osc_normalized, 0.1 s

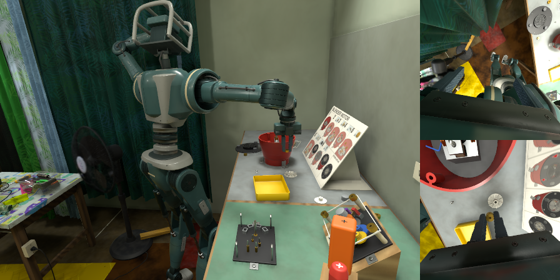R 336 -433 131, -1 0 -100, 67 -74 -1, 17. L 247 252 523, 0 0 -100, 0 -100 0, 110. Base. Camera -626 -987 541, 63 71 -30, 73 -68 -8

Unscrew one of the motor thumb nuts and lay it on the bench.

[-0.051, -0.062, -0.113, 0.001, 0.000, -0.035, 0.77, 0.000, 0.000, 0.000, 0.000, 0.000, 0.000, -1.00, 0.000, 0.000, 0.000]
